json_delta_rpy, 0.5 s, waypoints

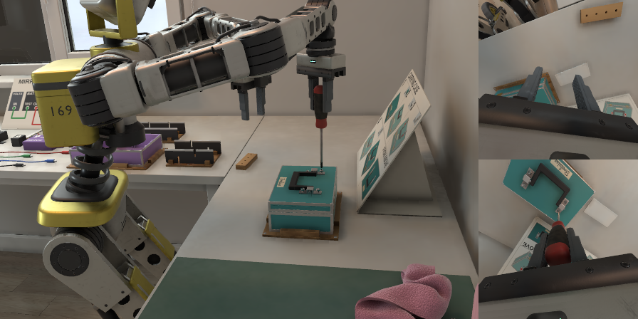R 492 30 253, 0 -1 -100, -58 81 -1, 29. L 341 201 201, 0 0 -100, 71 71 0, 52. Base. Camera 281 -1114 552, 1 94 -34, 100 -3 -6

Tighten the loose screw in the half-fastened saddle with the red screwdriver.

{"right": {"position": {"x": 0.0, "y": 0.1, "z": -9.2}, "rotation": {"roll": 0.0, "pitch": 0.0, "yaw": -37.7}, "grip": 0.00}, "left": {"rotation": {"roll": -0.5, "pitch": 0.3, "yaw": -0.4}}, "base": {"forward": -0.6, "left": 0.1, "turn_left": 0.0}}
